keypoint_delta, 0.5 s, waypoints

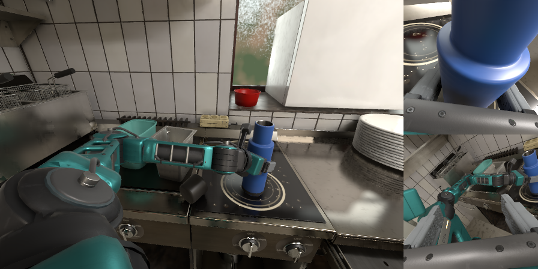R 256 12 -2, -70 19 69, 70 40 60, 94. L 191 311 449, 66 44 61, 68 0 -73, 78. Camera 429, 0 43 90, 100 0 0

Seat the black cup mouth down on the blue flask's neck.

R500500500 L500500500511500488489500512
